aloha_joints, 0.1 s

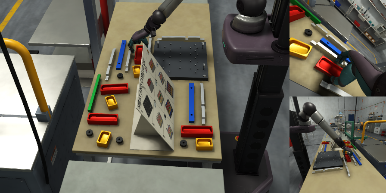R joints 60 85 36 79 55 -3 -120, 565 -264 896, 0 0 -100, 100 3 0, 53, tips 15 13 124, 24 81 125, 6 81 125, -10 40 66, -21 39 60. Torso joints 931. Base. Camera 356 1291 2058, 9 -71 -70, -100 -9 -3
[1.055, 1.485, 0.624, 1.386, 0.955, -0.056, -2.086, 0.55, 0.015, 0.013, 0.124, 0.024, 0.081, 0.125, 0.006, 0.081, 0.125, -0.010, 0.040, 0.066, -0.021, 0.039, 0.060, 0.931, 0.000, 0.000, 0.000]

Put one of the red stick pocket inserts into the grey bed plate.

[1.062, 1.525, 0.636, 1.359, 0.929, -0.061, -2.092, 0.55, 0.015, 0.013, 0.124, 0.024, 0.081, 0.125, 0.006, 0.081, 0.126, -0.010, 0.040, 0.066, -0.021, 0.039, 0.060, 0.931, 0.000, 0.000, 0.000]
